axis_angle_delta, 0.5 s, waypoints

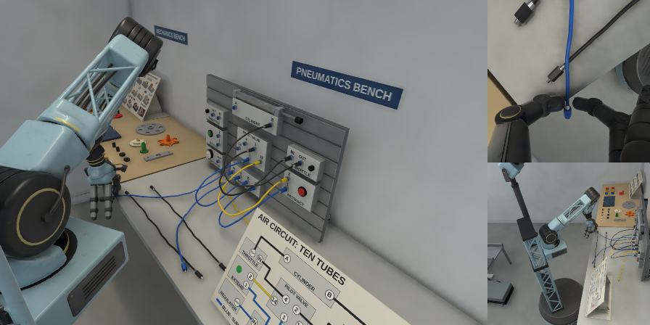R 625 322 3, 16 -13 -98, -95 -28 -12, 12, tips 0 -19 158, 30 125 157, 0 16 160, -30 122 160. Base. Camera -202 -471 769, 84 25 -49, 31 -95 5

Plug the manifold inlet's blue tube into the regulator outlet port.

position: 0.0 0.0 0.0; gripper: 0.0; thumb: 0.0 0.8 0.0; index: 0.0 0.0 0.0; middle: 0.0 -0.4 -0.1; ring: 0.0 0.3 -0.3
base: 0.0 0.0 0.0
